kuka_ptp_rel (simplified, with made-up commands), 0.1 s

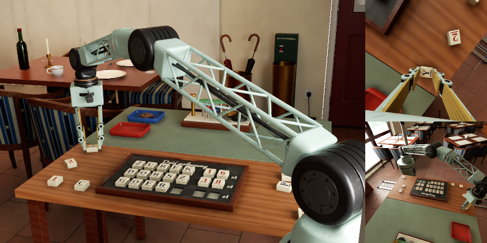R joints 34 69 38 0 73 29, 927 -615 33, 0 0 -100, 89 45 0, 43. Torso joints 12. Base. Camera 79 854 690, 29 -90 -33, -95 -30 -2

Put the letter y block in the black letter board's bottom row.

PTP_REL {A1 0.00, A2 -0.33, A3 -0.14, A4 0.00, A5 0.45, A6 0.00}
GRIP(33.4)
